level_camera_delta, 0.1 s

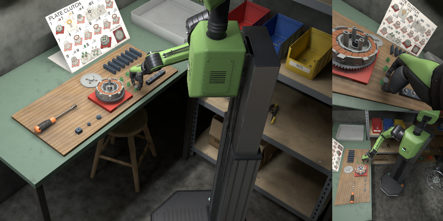R -88 1421 1668, -3 100 -3, -62 0 78, 14, tips 15 26 125, 15 67 126, 6 44 74, -10 41 66. Base. Camera 2317, 3 69 73, 100 -4 0

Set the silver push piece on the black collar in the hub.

R500501500500499500501t500500500i500500500m500500500r500500500 B500500500
